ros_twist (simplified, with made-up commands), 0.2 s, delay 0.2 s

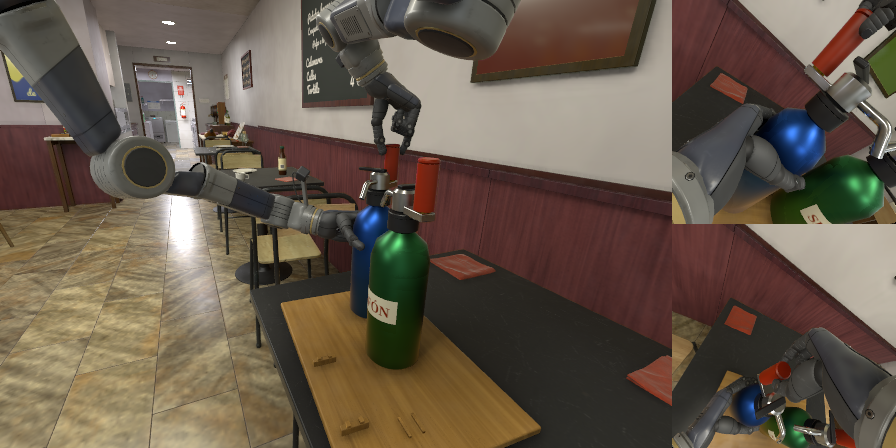R 613 -42 351, 1 0 -100, 79 -61 0, 14, tips 13 25 124, 15 65 125, 6 44 63, -10 42 56, -22 41 51. L 560 -55 174, -18 -96 -20, -98 18 1, 86, tips 15 7 123, 21 -95 126, 4 -94 127, -13 -94 123, -28 -93 108. Base. Camera 33 -382 409, 73 61 -32, 65 -76 2

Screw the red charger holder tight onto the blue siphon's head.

right_twist: {linear: {x: 0.002, y: -0.002, z: -0.001}, angular: {x: 0.02, y: -0.01, z: 1.87}}
right_gripper: {position: 0.022}
right_thumb: {thumb_x: 0.000, thumb_y: -0.007, thumb_z: 0.000}
right_index: {index_x: -0.005, index_y: 0.011, index_z: 0.000}
right_middle: {middle_x: 0.000, middle_y: 0.000, middle_z: 0.024}
right_ring: {ring_x: 0.000, ring_y: -0.001, ring_z: 0.015}
right_little: {little_x: -0.005, little_y: -0.001, little_z: 0.013}
left_twist: {linear: {x: 0.000, y: 0.000, z: 0.000}, angular: {x: 0.00, y: 0.00, z: 0.00}}
left_gripper: {position: 0.071}
left_thumb: {thumb_x: 0.000, thumb_y: 0.000, thumb_z: 0.000}
left_index: {index_x: 0.000, index_y: 0.000, index_z: 0.000}
left_middle: {middle_x: 0.000, middle_y: 0.000, middle_z: 0.000}
left_ring: {ring_x: 0.000, ring_y: 0.000, ring_z: 0.000}
left_little: {little_x: 0.000, little_y: 0.000, little_z: 0.000}
cmd_vel: {linear: {x: 0.000, y: 0.000}, angular: {z: 0.00}}
